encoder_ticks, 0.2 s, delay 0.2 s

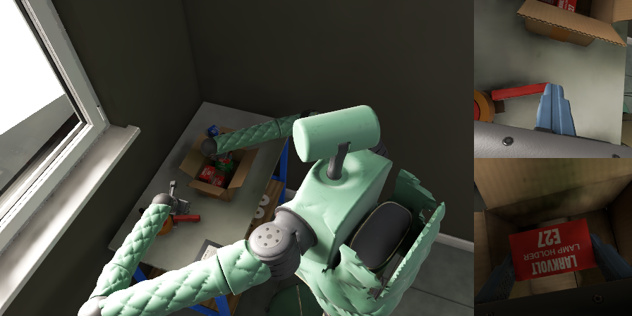R joints 50 32 -70 99 32 -110 126, 763 -177 117, 18 -48 -86, -94 -34 -1, 83. L joints 73 61 -99 121 82 -41 -13, 637 172 195, 13 -56 -82, -94 -33 8, 0. Torso joints 908. Base. Camera -194 612 1597, 46 -43 -77, -74 -67 -7
2618,2413,1248,3177,2410,795,3484,83,2879,2741,927,3421,2982,1585,1901,0,908,0,0,2048

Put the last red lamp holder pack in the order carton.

2603,2406,1242,3155,2394,819,3483,98,2879,2741,927,3421,2983,1585,1900,0,908,0,0,2048
